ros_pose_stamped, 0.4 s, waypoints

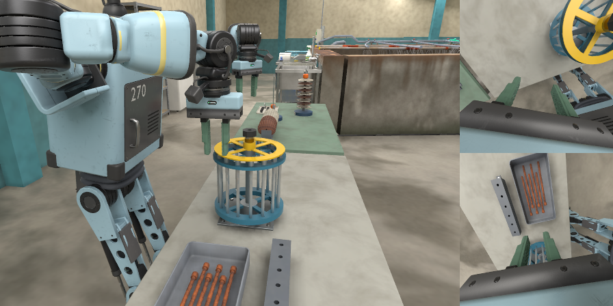R 392 -308 341, 0 0 -100, -100 -2 0, 28. L 376 221 372, -2 0 -100, -58 -82 1, 63. Base. Camera 560 -950 571, -20 92 -34, 98 20 -1
right_pose: {position: {x: 0.3924, y: -0.3083, z: 0.3412}, orientation: {x: 0.713, y: -0.702, z: 0.000, w: 0.000}}
right_gripper: {position: 0.0280}
left_pose: {position: {x: 0.3763, y: 0.2213, z: 0.3717}, orientation: {x: 0.953, y: -0.302, z: -0.008, w: 0.001}}
left_gripper: {position: 0.0628}
base: {forward: 0.0000, left: 0.0000, turn_left: 0.000}

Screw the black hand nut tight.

finished: true
